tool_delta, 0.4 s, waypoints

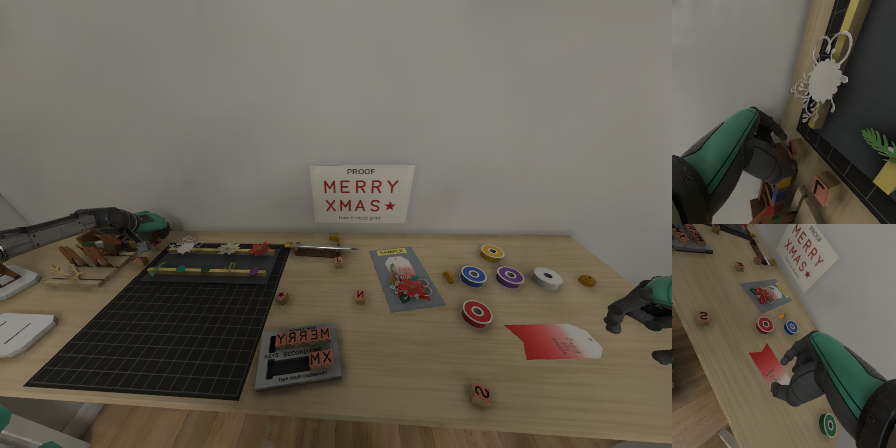R 423 334 167, 1 100 1, -47 0 88, 18, tips 15 24 124, 16 70 126, 6 44 74, -10 40 66, -22 39 60. L -596 436 558, -51 84 21, -40 -1 -92, 21, tips 15 -22 124, 15 -72 126, 7 -44 74, -10 -41 66, -22 -39 60. Base. Head 17 29. Camera 472, -2 57 82, 100 3 0

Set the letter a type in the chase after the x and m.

R500500500500500500501t500500500i500499500m500500500r500500500l500500500 L507499509500500500489t500492500i500510500m500500500r500499500l500500500 B500500500
